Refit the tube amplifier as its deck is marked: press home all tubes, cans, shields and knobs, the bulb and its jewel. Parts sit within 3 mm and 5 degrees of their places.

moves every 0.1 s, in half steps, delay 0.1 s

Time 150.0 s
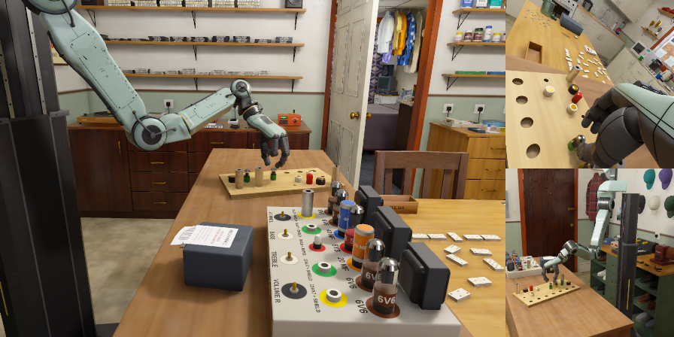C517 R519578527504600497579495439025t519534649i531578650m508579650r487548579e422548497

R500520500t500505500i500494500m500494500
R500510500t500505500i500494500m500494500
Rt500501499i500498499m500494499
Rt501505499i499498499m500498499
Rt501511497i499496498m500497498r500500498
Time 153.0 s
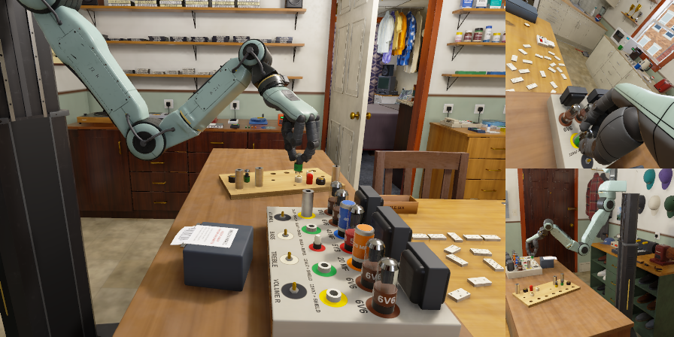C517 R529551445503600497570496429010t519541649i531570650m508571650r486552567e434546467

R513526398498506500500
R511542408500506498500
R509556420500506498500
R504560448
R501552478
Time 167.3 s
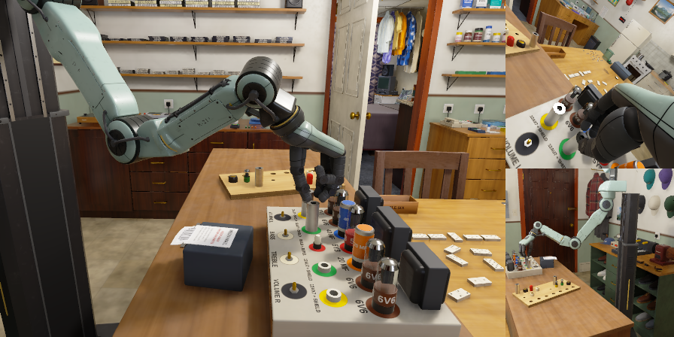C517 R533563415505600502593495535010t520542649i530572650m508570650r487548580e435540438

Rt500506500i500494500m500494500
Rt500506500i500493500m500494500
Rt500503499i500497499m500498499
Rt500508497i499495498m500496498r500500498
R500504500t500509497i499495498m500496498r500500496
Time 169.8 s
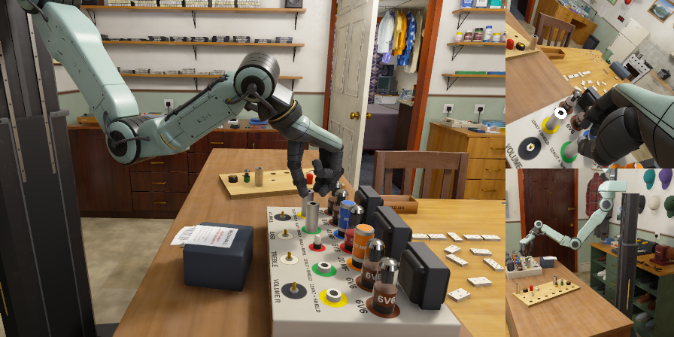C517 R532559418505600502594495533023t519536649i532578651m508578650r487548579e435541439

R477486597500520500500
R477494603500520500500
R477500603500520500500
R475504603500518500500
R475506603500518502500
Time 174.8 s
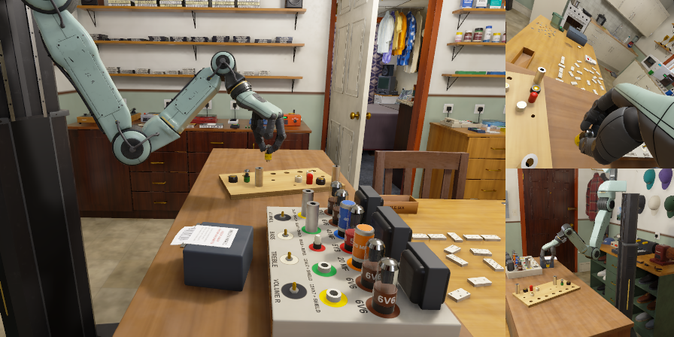C517 R513556491504600498589495455010t520542648i531572650m508572649r487552567e417553481

R515492397498508500500
R515494395498508500500
R515496395500508500500
R515498395500508498500
R515498397498508498500
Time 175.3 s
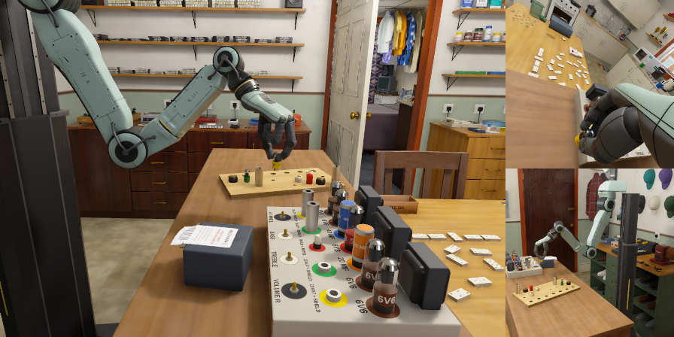C517 R517554462504600498586496449010t520542648i531572650m508572649r487552567e420553472

R515500397498508500500
R515502397498506500500
R515504397498506498500
R515504397500508498500
R515504397500508500500
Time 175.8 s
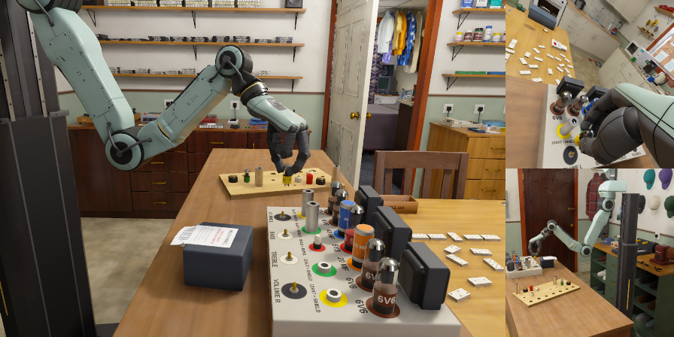C517 R521555433504600497582495443010t520542648i531572650m508572649r487552567e424551461

R515506397498508500500
R515508397498508498500
R515510397498508498500
R515510397498508500500
R515510399498508500500
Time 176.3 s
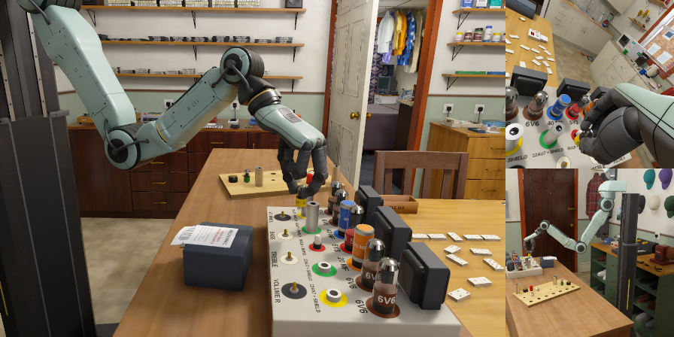C517 R525557404504600497578495437010t520542648i531572650m508572649r487552567e429547450

R515512399498508498500
R517514399500508498500
R517516399500508498500
R515520399498508498500
R513524404498508498500
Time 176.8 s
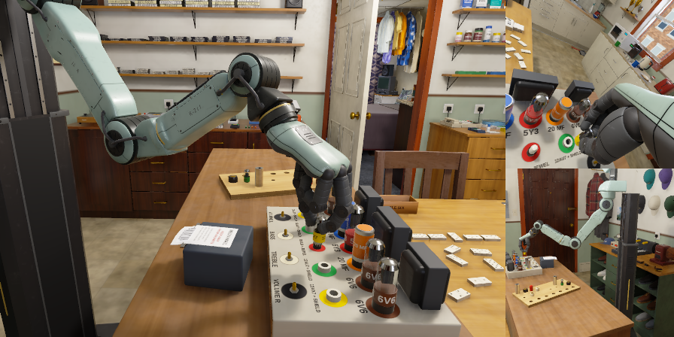C517 R529561376503600498573496432010t520542648i531572650m508572649r487552567e434540437

R511526422498508498500
R510528446
R507522470498502500500
R504510490498502500500
hold
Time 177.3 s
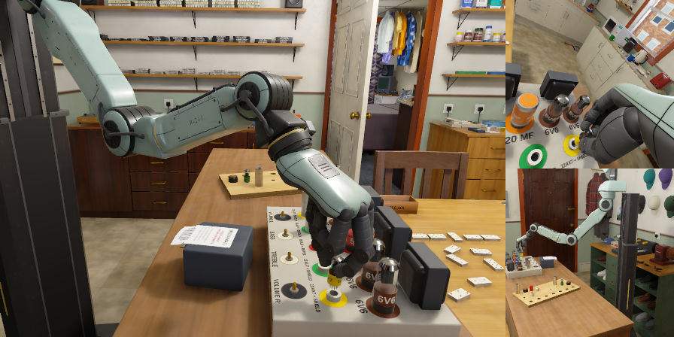C517 R532567359503600497570496428010t520542648i531572650m508572649r487552567e438534428

hold
R500500502
hold
hold
R502500502
hold
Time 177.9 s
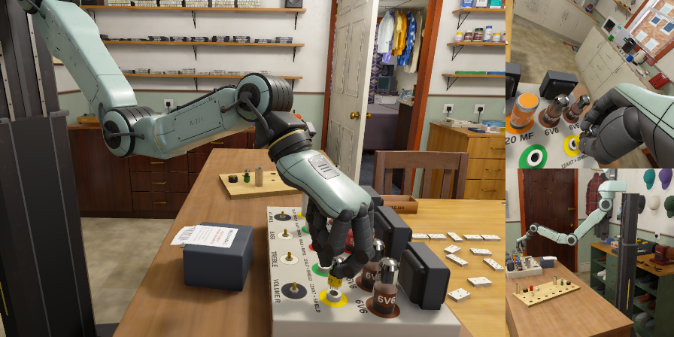C517 R532568360503600496569495428010t520542648i531572650m508572649r487552567e438534428

hold
hold
R498504500
R498508500
R498514500
R498516500
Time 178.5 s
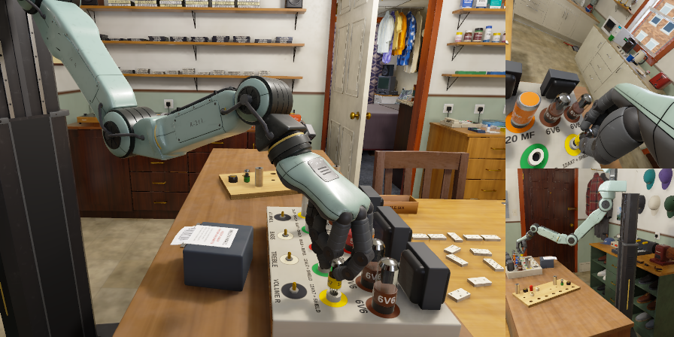C517 R532569360503600496570495428010t520542648i531572650m508572649r487552567e437534428

R500514500
R502508498
hold
R500502498
hold
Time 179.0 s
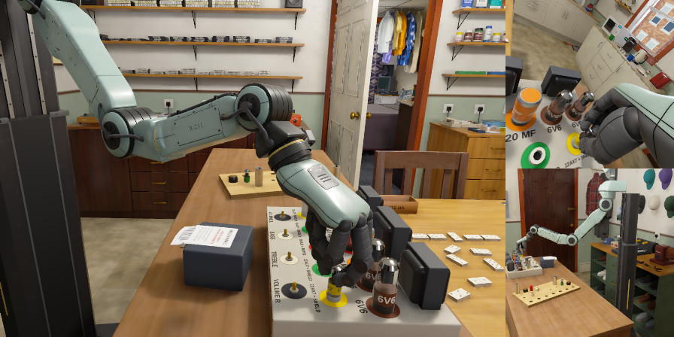C517 R532571360503600496570495428010t520542648i531571650m508572649r487552567e437534428

hold
R500508500t503516495i498491497m499494498
R500514500t504526491i498487496m499489496r500500501
R500522500500500500500t504529489i497485495m499488495
R500530498
R500530498i497485494
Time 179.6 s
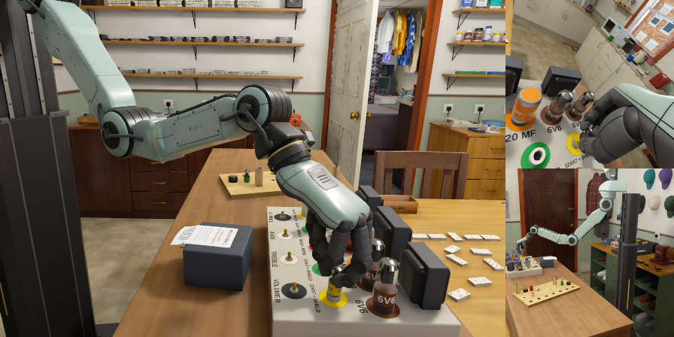C517 R532572360504600496569494428009t520543648i531571650m507571649r487552568e437535429

Rm500488495r500500499
R502520496
R500512498
R502508498
R502506498
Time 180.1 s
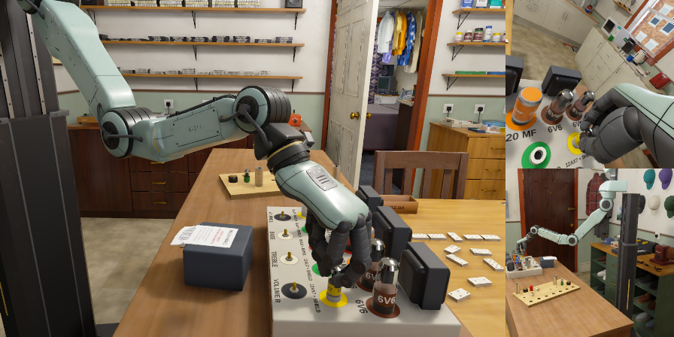C517 R532572360504600496570494428009t520543648i531571649m508570649r487552567e437535429

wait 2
R502502498t501515495i498493498m500494497
R502500498t500501500i500500501m500499500
R502498498t500499500i500501500m500501500
R502492500
R500472500t500500499i500501499m500501499
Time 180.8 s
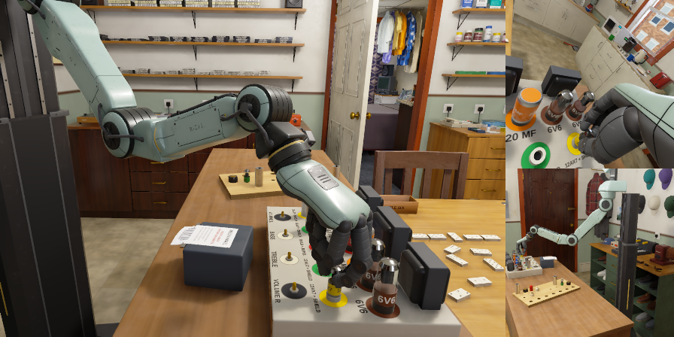C517 R532571360503600496570495428012t520540649i531572650m508571650r487552567e437535429

R500450506500498500500i500501500m500501500
R493448540500490500500t500496500i500505500m500505500r500500501
R487460576500480500500t500491500i500508500m500509500r500498506
R483476597500476500500t500490500i500509500m500510500r500496508
R483486605500476502500t500493500i499506500r500497508
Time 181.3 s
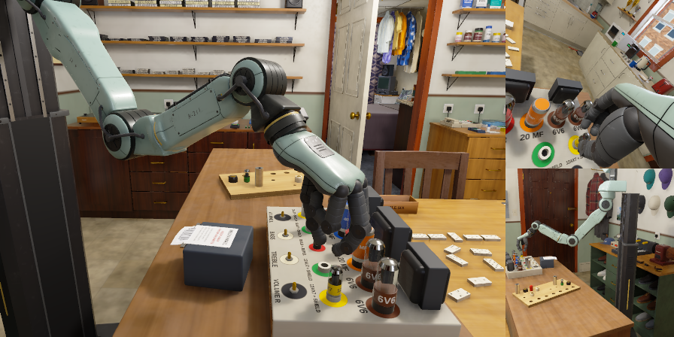C517 R531561368504600496575494434022t520536648i531577650m508577649r487551569e436537431

R483492605502476502500r500499506
R483494605502476502500r500500504
R481498605502478502500
R481498605502478502500
R482500607502478500500r500500501
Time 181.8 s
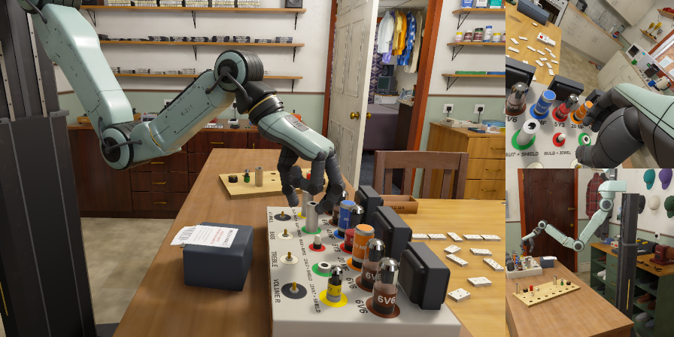C517 R526558396505600497587494452035t520529648i530583650m508584649r487548579e429546443

R484502607502478500500
R484502607502478502500
R484502607502480502500
R483504605502480502500
R481504605502478502500
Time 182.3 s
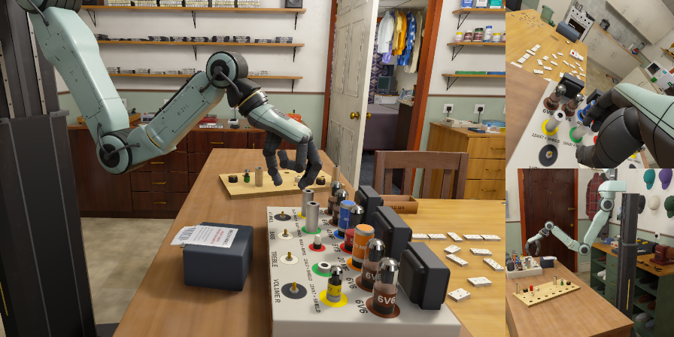C517 R521557425506600498595494470035t520529648i530583650m508584649r487548580e421552454

R481504605500478500500
R484506607500480500500
R483506605502480502500
R483506603502478502500
R483508605502478500500
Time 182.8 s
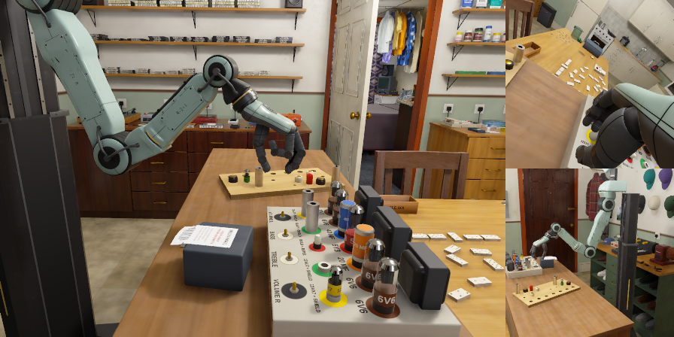C517 R516559454505600499599494489035t520529648i530583650m508584649r487548580e415555463

R483508603502480500500
R483510603502478500500
R483512603502478500500
R483512603502478500500
R483514603502476502500
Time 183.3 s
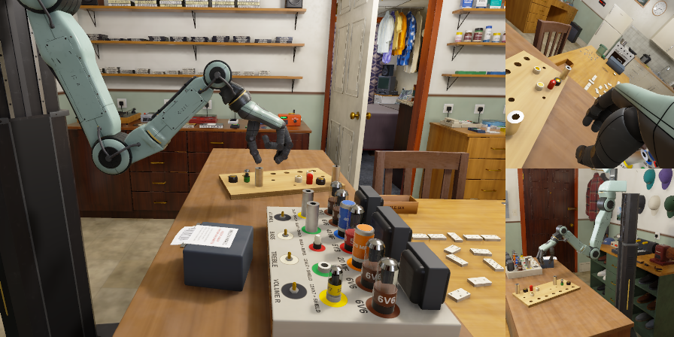C517 R512561483506600500599494510035t520529648i530583650m508584649r487548580e410557470

R483518599502476502500
R485522593502476500500
R488526572502482500500
R492526548502488500500
R497516524
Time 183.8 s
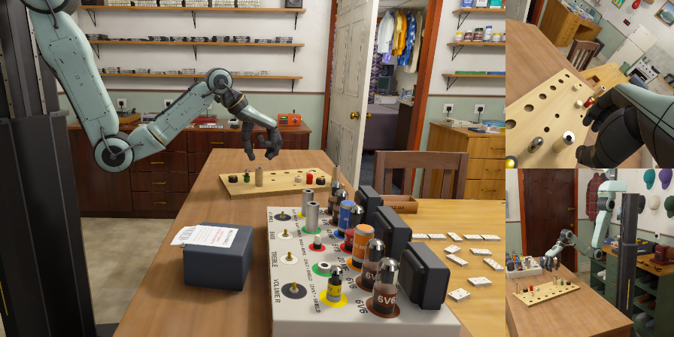C517 R507567509505600501595495530035t520529648i530583650m508584649r487548580e408557475

R498506506
hold
R500500500500498500500
hold
R500500500500500500500
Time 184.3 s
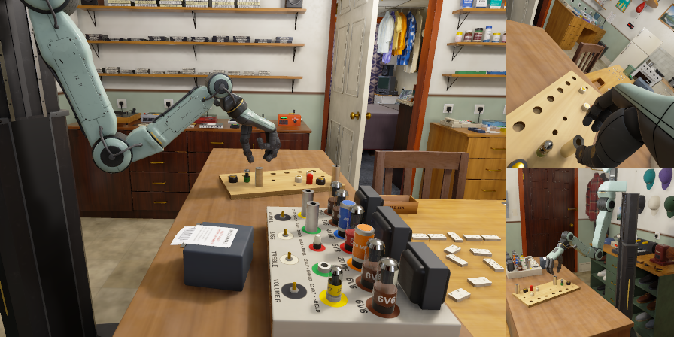C517 R507569512505600502594495533035t520529648i530583650m508584649r487548580e407557476

hold
hold
R500498498
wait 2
R498500500
hold
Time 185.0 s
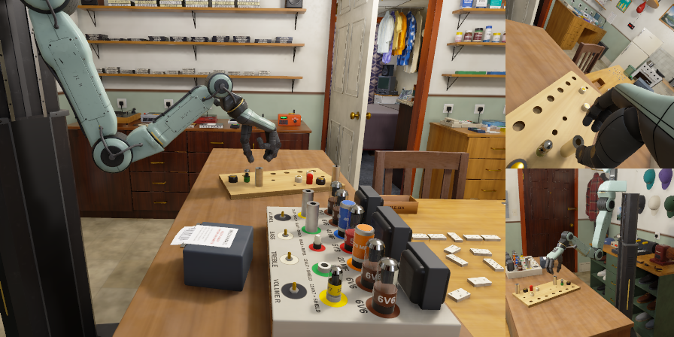C517 R507569512505600502594495533035t520529648i530583650m508584649r487548580e407557476

hold
R500522498t500503500i500498500m500498500
R500544498t500504500i500496500m500496500
R500546498t500504500
R500534500t500503500i500496500m500496500
